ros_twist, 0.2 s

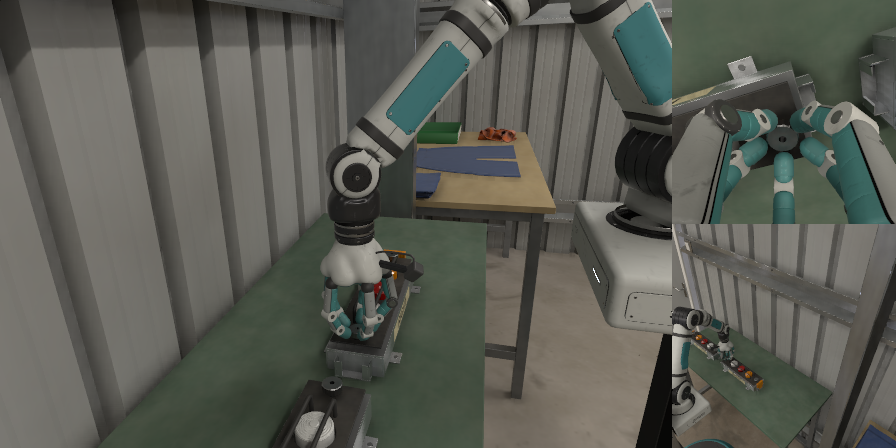R 512 215 78, 0 0 -100, 95 32 0, 29, tips 0 -23 147, 21 -7 146, 13 18 147, -13 18 147, -22 -7 147. Base. Camera 338 824 490, 29 -89 -35, -95 -30 -4

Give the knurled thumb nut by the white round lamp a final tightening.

twist: {linear: {x: 0.000, y: 0.000, z: 0.000}, angular: {x: 0.00, y: 0.00, z: 0.00}}
gripper: {position: 0.025}
thumb: {thumb_x: 0.000, thumb_y: 0.012, thumb_z: 0.000}
index: {index_x: -0.012, index_y: 0.004, index_z: 0.001}
middle: {middle_x: -0.012, middle_y: -0.010, middle_z: -0.002}
ring: {ring_x: 0.009, ring_y: -0.012, ring_z: 0.001}
little: {little_x: 0.019, little_y: 0.009, little_z: -0.001}
cmd_vel: {linear: {x: 0.000, y: 0.000}, angular: {z: 0.00}}
